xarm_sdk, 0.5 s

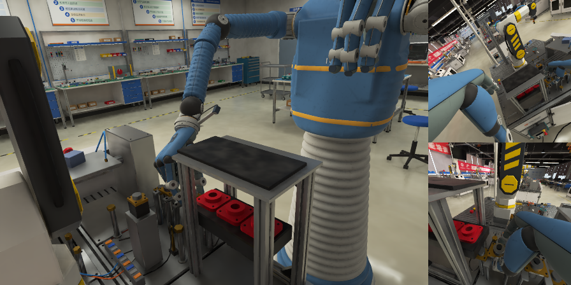R 911 -68 1062, 5 47 -88, 100 0 6, 24, tips 27 41 198, 27 111 200, 11 72 101, -19 69 90. L 687 293 1449, 0 0 -100, -100 0 0, 154, tips 27 17 196, 37 -167 198, 7 -168 200, -22 -169 194. Camera 1330 514 1498, -63 -69 -35, -72 69 -6
right.set_servo_cartesian([911.0, -68.4, 1062.3, 176.4, -28.2, 91.9])
right.set_gripper_position(135)
right.move_thumb(26.6, 40.9, 197.8)
right.move_index(27.3, 110.7, 199.7)
right.move_middle(11.0, 71.6, 101.1)
right.move_ring(-19.3, 68.9, 89.6)
left.set_servo_cartesian([687.4, 293.4, 1449.2, 179.9, -0.1, -90.0])
left.set_gripper_position(850)
left.move_thumb(26.5, 17.3, 196.4)
left.move_index(37.1, -167.1, 198.5)
left.move_middle(7.1, -167.7, 199.6)
left.move_ring(-22.0, -168.6, 193.7)

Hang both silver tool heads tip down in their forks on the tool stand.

right.set_servo_cartesian([911.9, -71.0, 1041.5, 176.2, -28.2, 91.9])
right.set_gripper_position(50)
right.move_thumb(28.3, 59.1, 193.7)
right.move_index(29.4, 92.8, 195.8)
right.move_middle(11.0, 71.6, 101.0)
right.move_ring(-19.3, 68.9, 89.5)
left.set_servo_cartesian([687.5, 293.3, 1449.2, 179.9, -0.1, -90.0])
